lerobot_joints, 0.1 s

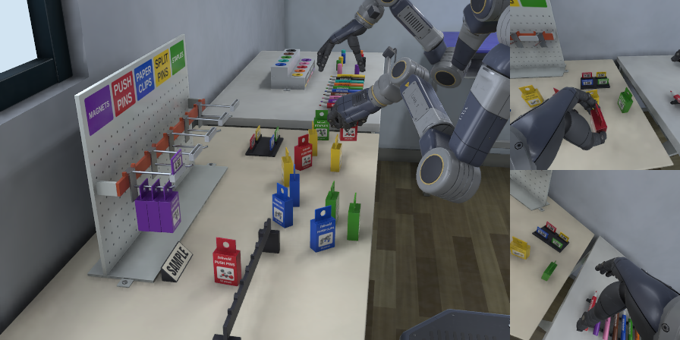R joints 66 46 -50 114 42 -98 10, 462 -324 982, 0 0 -100, 100 0 0, 96, tips 15 -12 123, 21 106 124, 4 106 125, -13 107 122, -28 104 102. L joints 15 27 -76 107 -6 -74 94, 423 -112 892, 12 -59 -80, -98 -19 -1, 39, tips 15 -18 124, 24 -72 125, 6 -73 125, -10 -40 62, -21 -40 55. Torso joints 569. Base. Camera 335 1330 1388, 21 -89 -40, -98 -22 -3
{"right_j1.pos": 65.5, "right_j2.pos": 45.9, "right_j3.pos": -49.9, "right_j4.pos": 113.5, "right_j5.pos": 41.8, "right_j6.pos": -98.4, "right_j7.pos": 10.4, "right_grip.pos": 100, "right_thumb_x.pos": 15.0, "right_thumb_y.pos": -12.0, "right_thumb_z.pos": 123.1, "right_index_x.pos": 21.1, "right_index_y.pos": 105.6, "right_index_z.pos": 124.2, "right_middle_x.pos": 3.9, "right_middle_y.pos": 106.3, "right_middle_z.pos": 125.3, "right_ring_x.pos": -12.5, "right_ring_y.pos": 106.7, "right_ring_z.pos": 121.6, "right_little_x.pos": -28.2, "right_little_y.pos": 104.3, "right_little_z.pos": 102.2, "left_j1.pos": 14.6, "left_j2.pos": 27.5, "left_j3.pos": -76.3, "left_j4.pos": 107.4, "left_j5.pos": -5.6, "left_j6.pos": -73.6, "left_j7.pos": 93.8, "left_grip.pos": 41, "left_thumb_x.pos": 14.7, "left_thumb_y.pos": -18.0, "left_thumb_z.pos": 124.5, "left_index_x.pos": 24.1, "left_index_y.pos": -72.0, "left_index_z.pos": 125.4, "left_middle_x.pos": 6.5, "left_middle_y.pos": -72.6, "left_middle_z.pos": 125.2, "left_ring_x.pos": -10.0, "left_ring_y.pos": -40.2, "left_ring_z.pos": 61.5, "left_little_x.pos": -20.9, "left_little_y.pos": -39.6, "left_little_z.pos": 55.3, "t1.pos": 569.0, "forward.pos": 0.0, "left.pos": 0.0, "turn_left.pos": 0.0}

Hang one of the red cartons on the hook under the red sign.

{"right_j1.pos": 65.5, "right_j2.pos": 45.9, "right_j3.pos": -49.8, "right_j4.pos": 113.5, "right_j5.pos": 41.8, "right_j6.pos": -98.4, "right_j7.pos": 10.4, "right_grip.pos": 100, "right_thumb_x.pos": 14.9, "right_thumb_y.pos": -12.0, "right_thumb_z.pos": 123.1, "right_index_x.pos": 21.1, "right_index_y.pos": 105.6, "right_index_z.pos": 124.3, "right_middle_x.pos": 3.9, "right_middle_y.pos": 106.3, "right_middle_z.pos": 125.3, "right_ring_x.pos": -12.6, "right_ring_y.pos": 106.7, "right_ring_z.pos": 121.6, "right_little_x.pos": -28.2, "right_little_y.pos": 104.3, "right_little_z.pos": 102.2, "left_j1.pos": 13.2, "left_j2.pos": 31.1, "left_j3.pos": -71.4, "left_j4.pos": 111.4, "left_j5.pos": -4.6, "left_j6.pos": -82.2, "left_j7.pos": 95.8, "left_grip.pos": 26, "left_thumb_x.pos": 15.6, "left_thumb_y.pos": -25.7, "left_thumb_z.pos": 123.4, "left_index_x.pos": 23.8, "left_index_y.pos": -67.0, "left_index_z.pos": 124.7, "left_middle_x.pos": 6.3, "left_middle_y.pos": -69.5, "left_middle_z.pos": 124.5, "left_ring_x.pos": -10.0, "left_ring_y.pos": -40.2, "left_ring_z.pos": 58.5, "left_little_x.pos": -20.1, "left_little_y.pos": -39.8, "left_little_z.pos": 54.0, "t1.pos": 568.6, "forward.pos": 0.0, "left.pos": 0.0, "turn_left.pos": 0.0}
